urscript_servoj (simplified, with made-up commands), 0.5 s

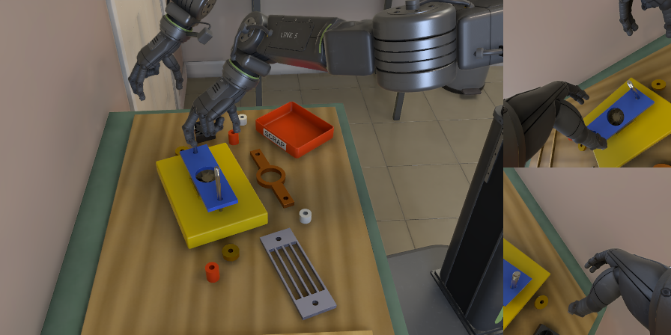R joints 94 33 -119 70 75 -35 44, 678 -210 186, -1 0 -100, 99 13 -1, 66, tips 13 0 104, 20 78 105, 5 78 105, -8 34 55, -18 33 50. L joints 88 6 -109 76 54 -67 91, 598 -38 182, -1 0 -100, -99 -12 1, 72, tips 13 3 104, 20 -82 105, 5 -81 105, -8 -34 55, -18 -33 50. Torso joints 835. Base. Camera 699 706 757, -16 -73 -66, -97 24 -3
right: servoj([1.6397, 0.5802, -2.0833, 1.2288, 1.3175, -0.6123, 0.7761])
right: rq_move(47)
right: set_thumb([0.013, 0.000, 0.104])
right: set_index([0.020, 0.078, 0.105])
right: set_middle([0.005, 0.078, 0.105])
right: set_ring([-0.008, 0.034, 0.055])
right: set_little([-0.018, 0.033, 0.050])
left: servoj([1.5381, 0.1022, -1.8995, 1.3301, 0.9412, -1.1725, 1.5906])
left: rq_move(28)
left: set_thumb([0.013, 0.003, 0.104])
left: set_index([0.020, -0.082, 0.105])
left: set_middle([0.005, -0.081, 0.105])
left: set_ring([-0.008, -0.034, 0.055])
left: set_little([-0.018, -0.033, 0.050])
set_torso([0.835])
set_base([0.000, 0.000, 0.0000])

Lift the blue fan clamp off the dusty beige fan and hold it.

right: servoj([1.6238, 0.5239, -2.0492, 1.1194, 1.4060, -0.6210, 0.6715])
right: set_middle([0.005, 0.079, 0.105])
left: servoj([1.5141, 0.0213, -1.8854, 1.1672, 0.9598, -1.1489, 1.5361])
left: set_thumb([0.013, 0.004, 0.104])
left: set_little([-0.018, -0.033, 0.049])
set_base([0.000, 0.000, -0.0001])
